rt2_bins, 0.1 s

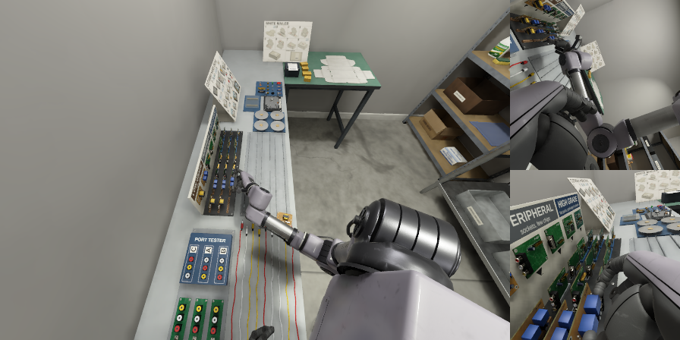R 506 -337 69, 67 26 -70, 41 -91 6, 24, tips 15 20 109, 23 74 109, 5 45 62, -12 43 56, -28 40 51. L 65 53 235, -60 -77 22, -75 64 19, 96, tips 15 12 123, 26 -105 124, 5 -106 125, -16 -106 122, -40 -102 103. Base. Head -57 57. Camera 197 -59 805, 29 -46 -84, -84 -54 0

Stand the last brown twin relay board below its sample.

0 130 128 123 128 128 128 231 128 128 128 128 128 128 128 128 128 128 128 128 128 128 128 128 128 128 128 128 128 0 128 128 128 128 128 128 128 128 128 128 128 128 128 128 128 128 128 128 128 128
